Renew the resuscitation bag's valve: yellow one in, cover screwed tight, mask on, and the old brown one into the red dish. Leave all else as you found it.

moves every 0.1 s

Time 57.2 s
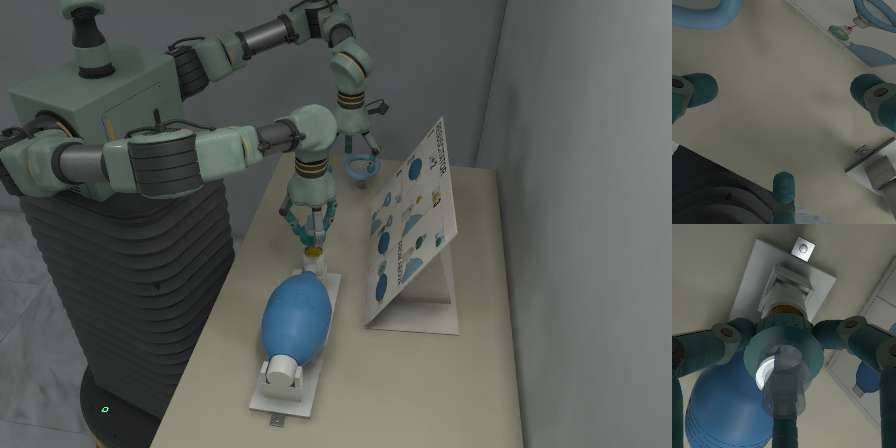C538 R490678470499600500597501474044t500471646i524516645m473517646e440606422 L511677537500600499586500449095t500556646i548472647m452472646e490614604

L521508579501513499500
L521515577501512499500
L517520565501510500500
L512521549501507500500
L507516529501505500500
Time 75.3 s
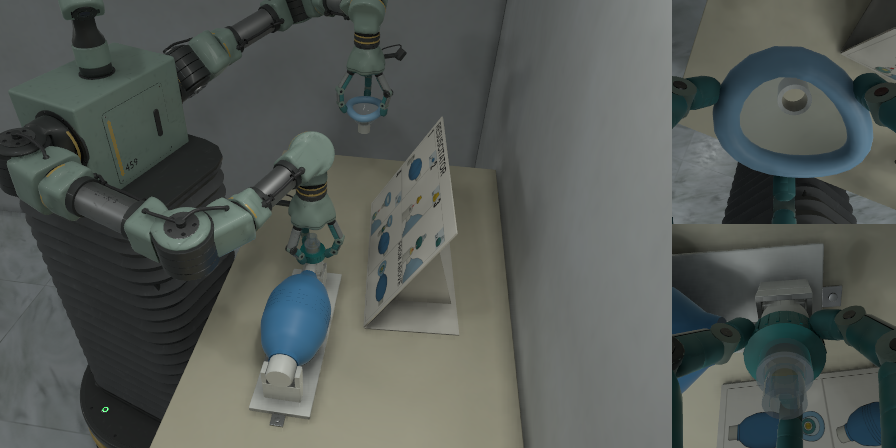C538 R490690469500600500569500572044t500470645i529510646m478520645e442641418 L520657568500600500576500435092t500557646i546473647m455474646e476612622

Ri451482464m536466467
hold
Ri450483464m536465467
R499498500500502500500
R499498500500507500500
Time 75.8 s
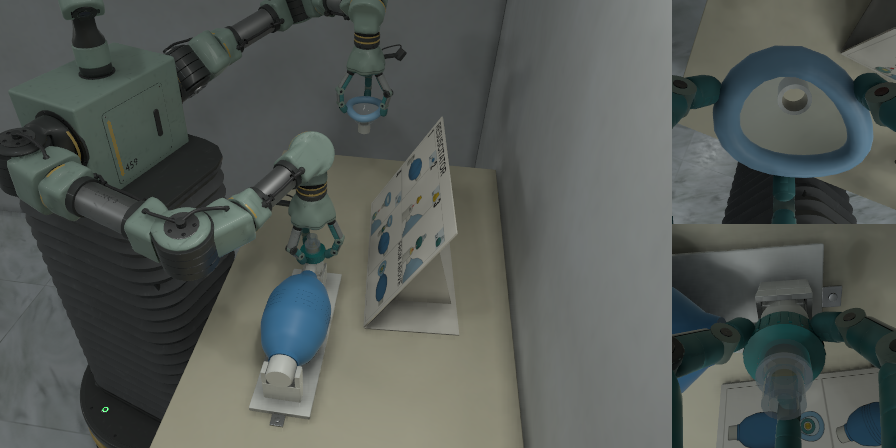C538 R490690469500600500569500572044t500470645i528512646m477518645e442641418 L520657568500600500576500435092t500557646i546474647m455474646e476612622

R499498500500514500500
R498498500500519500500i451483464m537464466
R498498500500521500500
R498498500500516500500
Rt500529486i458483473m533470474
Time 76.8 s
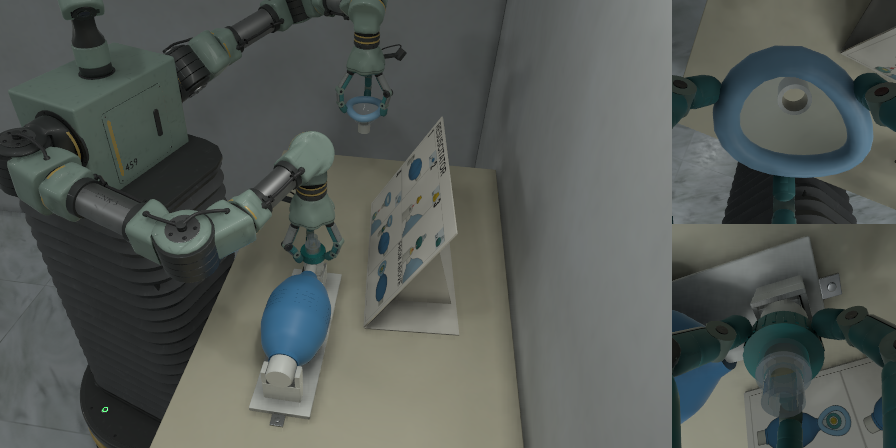C538 R490690469500600500584500555050t500467646i530512646m474521646e442642419 L520657568500600500576499435092t500557646i546474647m455474646e476612622

R499496499t500487500i510509500m487503500
R499488499t500480500i516513500m478508500
R498476499t500474500i521516500m475510500
R498459499i517512500
R497445499t500490500
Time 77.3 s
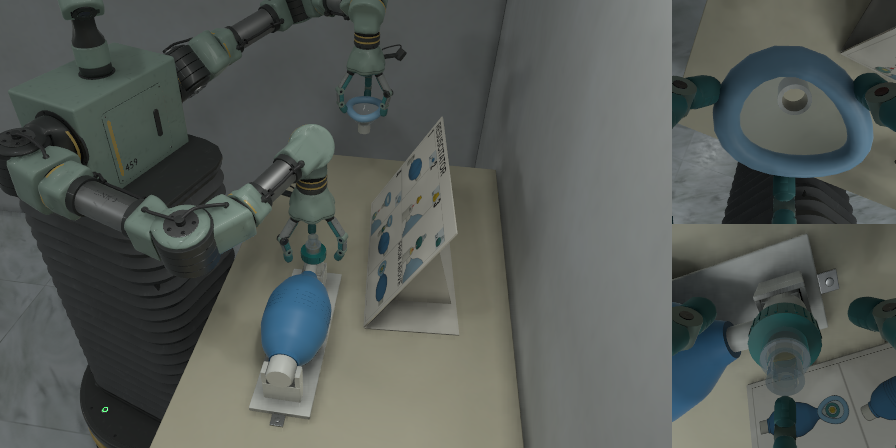C538 R490687469500600500584500554096t500443646i548527647m452529647e442638419 L520657568500600500576500435092t500557646i546474647m455474646e476612622

R495436496i504503500
R489433489 L498498498
R478440474 L495498490
R465451459 L492498477
R454468446 L485498457500499500500
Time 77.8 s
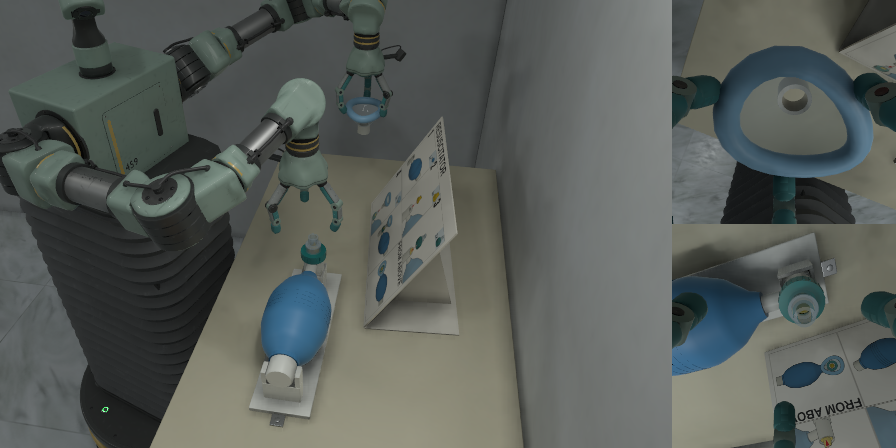C538 R487664465500600500584500554109t500438646i554531647m446532646e439622413 L520657567500600500576499435092t500557646i546474647m455474646e477611621

R448482438 L480498440
R445493435500500500500 L476498427e528482458
R445497434 L474498422
R445499435 L474498420
R447499437 L473499420
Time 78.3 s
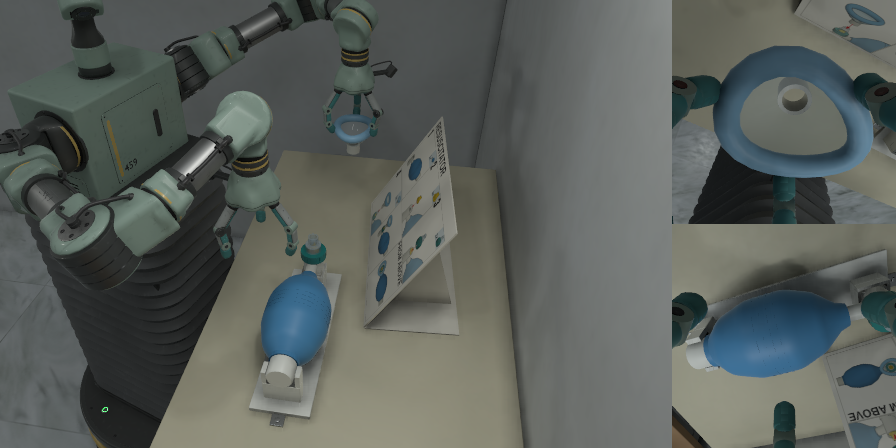C538 R465658439501600500584499554109t500438646i554531647m446532646e418620391 L511656540500600500577500436092t500557646i546474647m455474646e487605606

R453499445e444506463 L473499420
R461499456e452503472 L473499419500499500500
R474499471e470503484 L473499419
L474499419
L473499420499499501500
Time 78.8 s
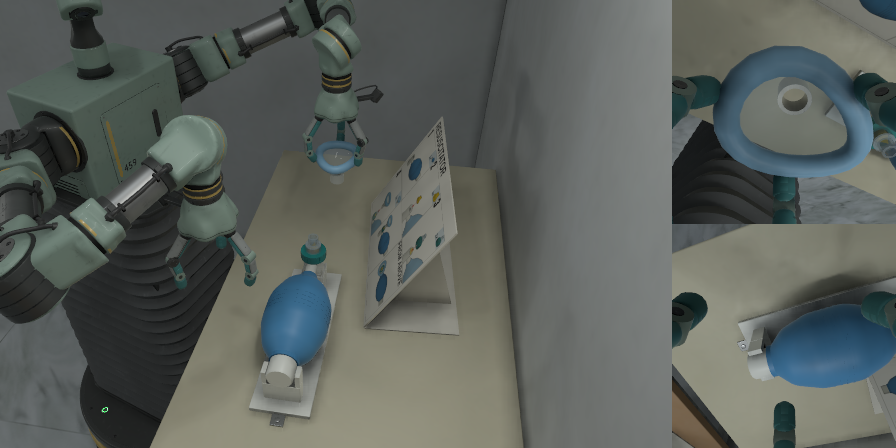C538 R452658423500600500584499554109t500438646i554531647m446532646e400621380 L501656509500600501577500437092t500557646i546474647m455474646e496600579

L474499420
L474498421
L474499424
L477498435
L482499449
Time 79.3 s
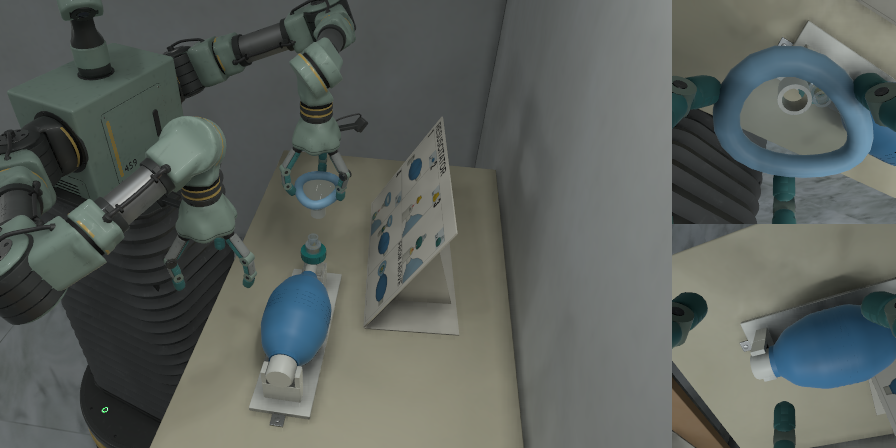C538 R451658422500600500584500554109t500438646i554531647m446532646e400621380 L492656479499600501578501437092t500557646i546474647m455474646e497599549

L488499469
Li455529482m549536473
hold
hold
hold
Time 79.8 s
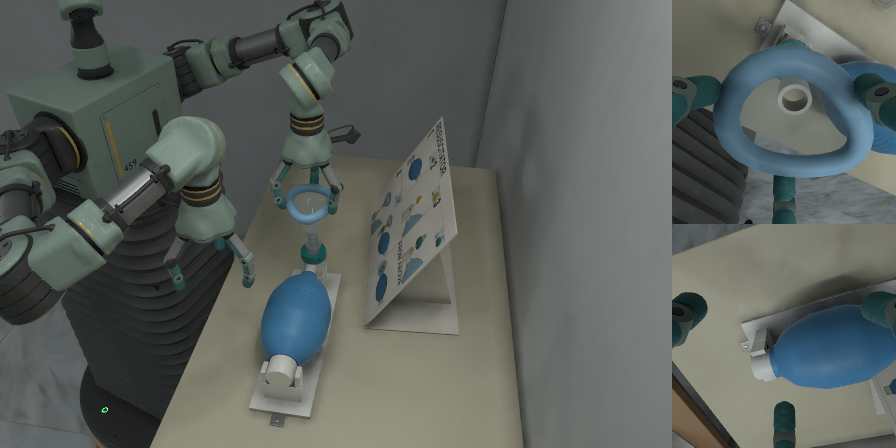C538 R451658422500600500584500554109t500438646i554531647m446532646e400621380 L489656471500600500578500437092t500557646i546474647m455474646e496599541

hold
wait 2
L500499502
R500499503 L501499503
hold
L500499503
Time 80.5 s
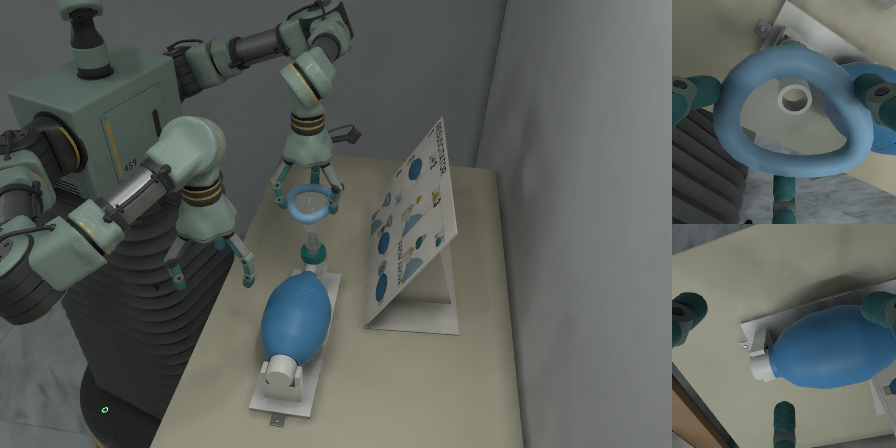C538 R451658422500600500584500554109t500438646i554531647m446532646e400621380 L489657471500600500578500437092t500557646i546474647m455474646e496599542

hold
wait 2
L500500502
L501502502
L502506502
L502511502
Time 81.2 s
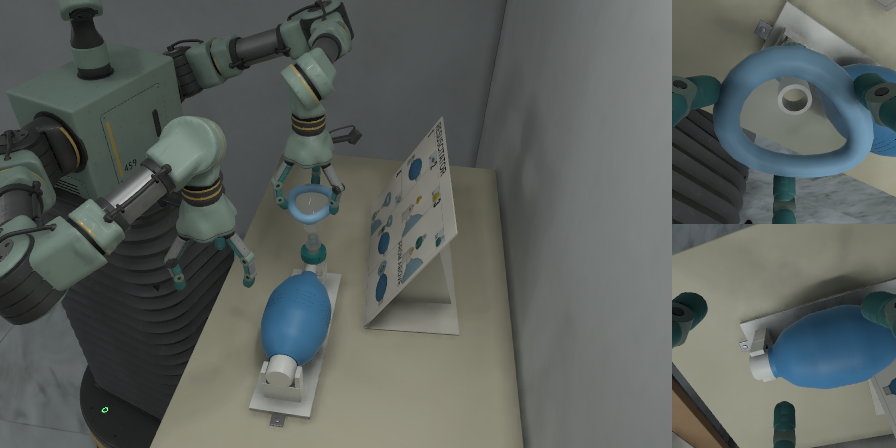C538 R451658423500600500584500554109t500438646i554531647m446532646e400621380 L490657472500600500578500437092t500557646i546474647m455474646e496600542

L501516502
L500518502
L499515501
L499511501i456529482m550536472
L499506501
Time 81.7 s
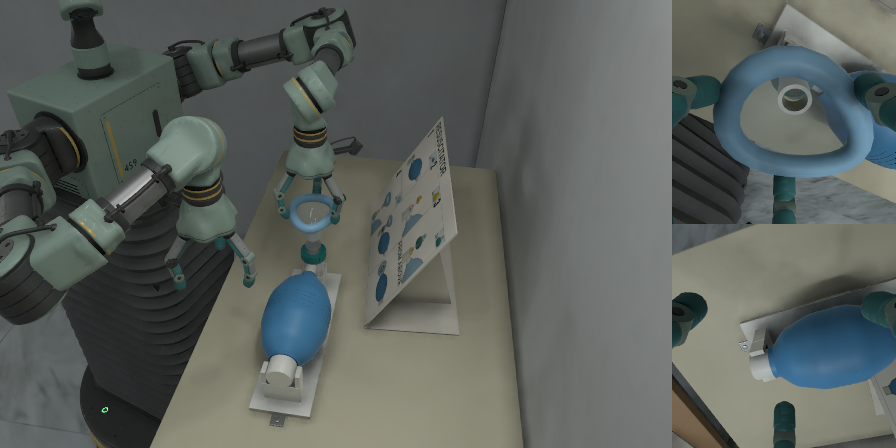C538 R451658423500600500584500554109t500438646i554531647m446532646e400621380 L490663472500600500578500437092t500557646i546474647m455474646e498603542

hold
hold
hold
L499500502
L499502502
L499507501
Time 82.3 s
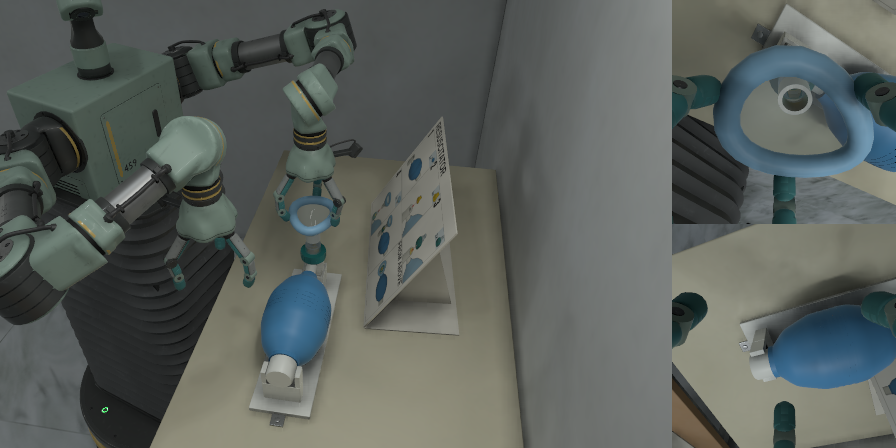C538 R451658423500600500584500554109t500438646i554531647m446532646e400621380 L490665472500600500578500437092t500557646i546474647m455474646e498604542

L499512501
L499516501
L499517502
L499515502
L500515501t500455489i449529477m551529475
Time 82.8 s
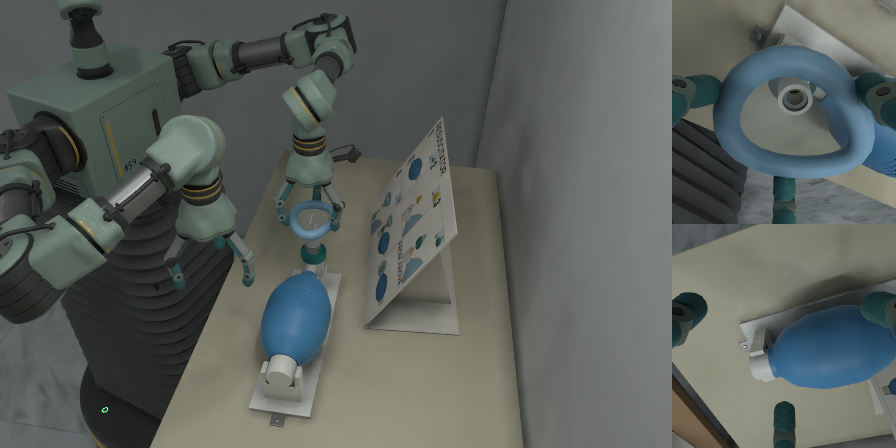C538 R451658423500600500584500554109t500438646i554531647m446532646e400621380 L490668472500600499578499437092t500558646i546474646m455475646e499606542

hold
hold
L500512502502500501500
L500509502
L500504502
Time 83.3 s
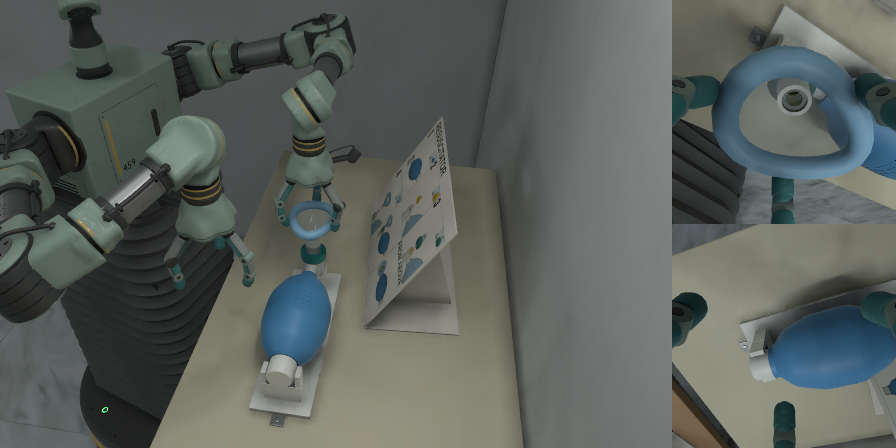C538 R451658423500600500584500554109t500438646i554531647m446532646e400622381 L490668472501600499578499438092t500557646i546474646m456473646e499606542

L500499502
L500497502
L499496502
L499496502
hold
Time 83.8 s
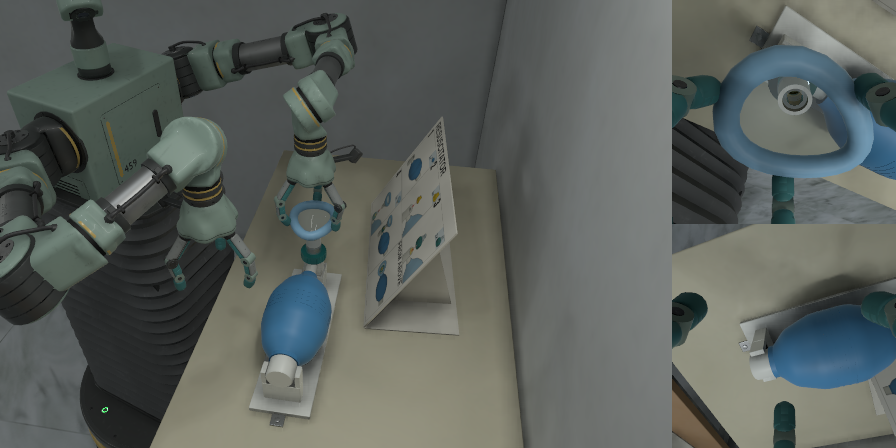C538 R452658423500600500584500554109t500438646i554531647m446532646e400621380 L490667472500600500578500438091t500557646i546474647m456474646e499606542

hold
hold
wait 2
L499499501t500476498i472516494m528517493
L499500501t500501500i500500501m500500501
L499501501t500501500i501499500m499499500
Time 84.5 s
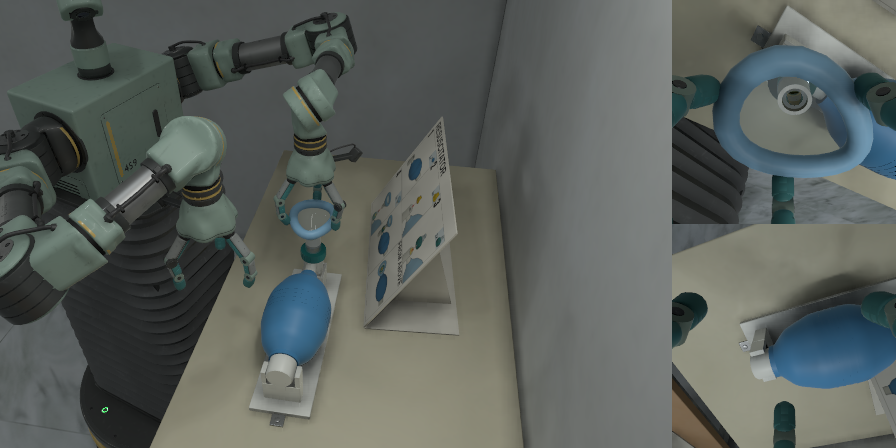C538 R451658423500600500584500554109t500438646i554531647m446532646e400621380 L490667472500600500578500438092t500557646i546473647m455473646e498605542

L499501501t500503500i502499500m498499500
Lt500503500i502499500m498499500
L499499501t500507500i506497500m492496500
L499495501t500509500i511494499m488494500
L499489501t500505501i508495500m490495500
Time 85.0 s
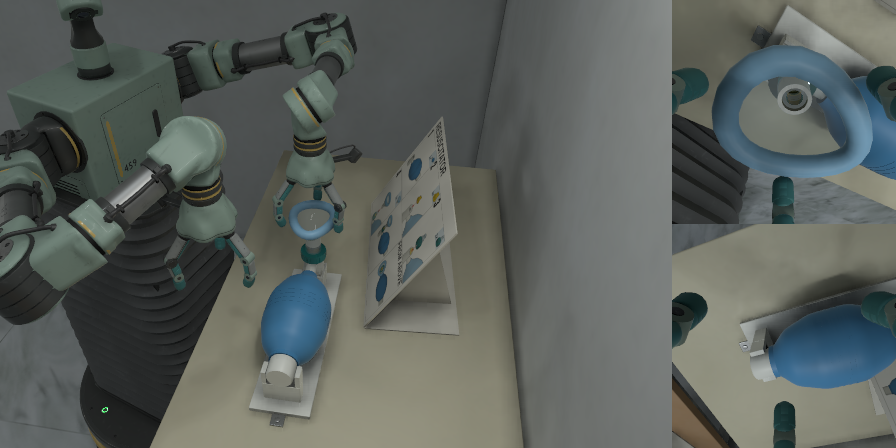C538 R451658423500600500584500554109t500438646i554531647m446532646e400621380 L490667472500600501578500437114t500567646i556468647m445467647e498606541

L499477501m495498500
L499467502
L497461507
L494462515
L486472532
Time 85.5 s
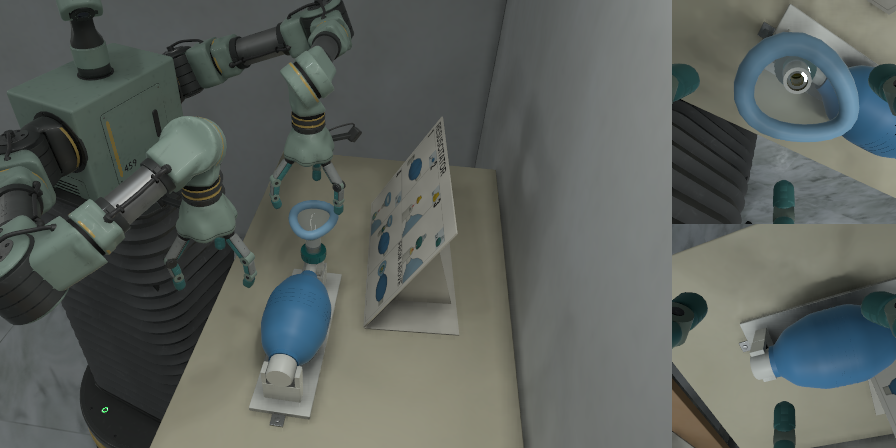C538 R451658423500600500584500554109t500438646i554531647m446532646e400621380 L489655474500600500578500437118t500568647i558466647m442466647e496599543

L478483549
L474492561
L473497563
L479498549
L485499532
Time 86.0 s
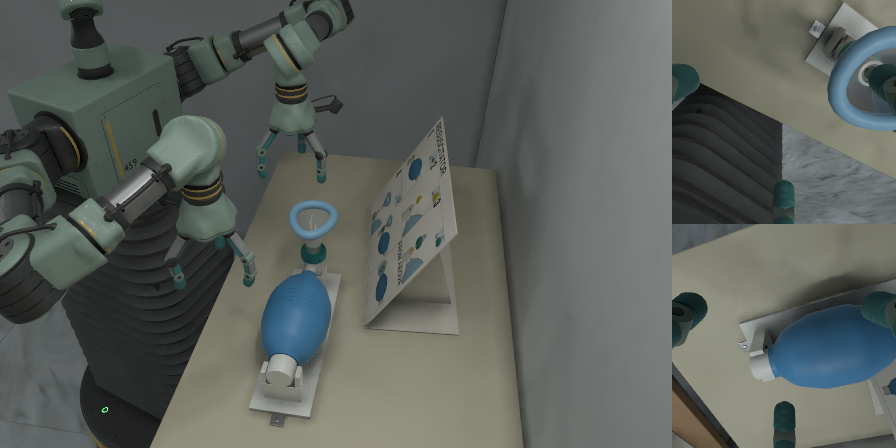C538 R451658423500600500584500554109t500438646i554531647m446532646e400621380 L481653494500600500578500437118t500567647i558466647m442466647e497597561

hold
L496499506
hold
hold
hold
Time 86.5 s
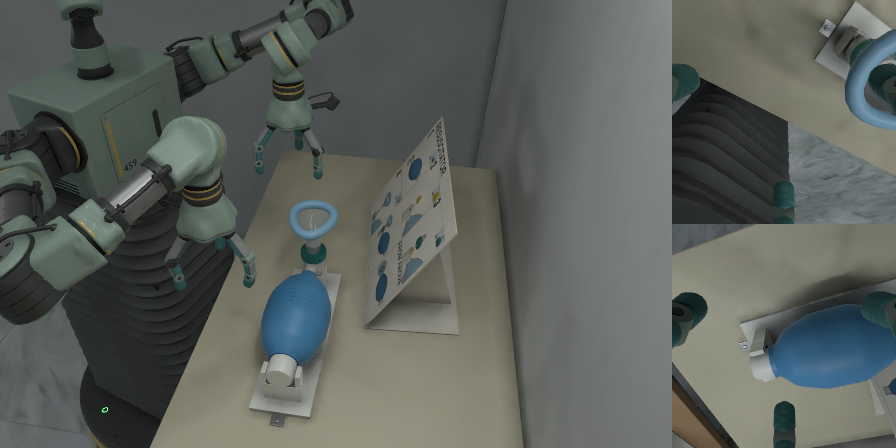C538 R452658423500600500584500554109t500438646i554531647m446532646e400621380 L480653496500600500578500437118t500567647i558466647m442466647e497597564

hold
hold
hold
hold
hold
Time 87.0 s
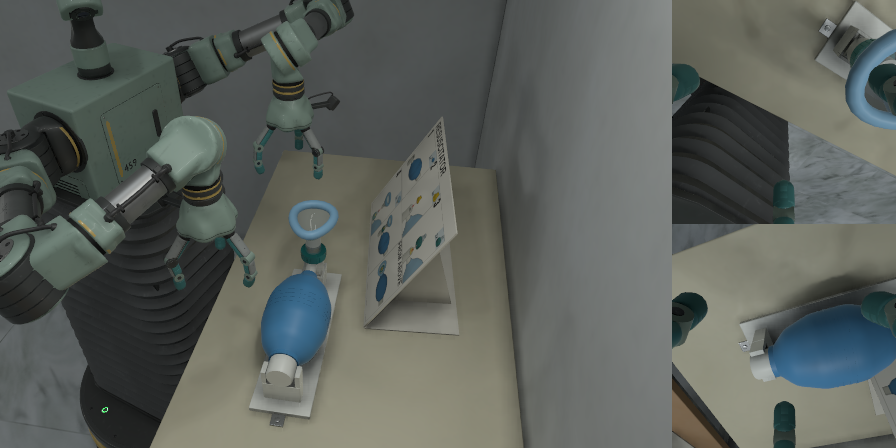C538 R451658423500600500584500554109t500438646i554531647m446532646e400621380 L480653496500600500578500437118t500567647i558466647m442466647e497597564

done
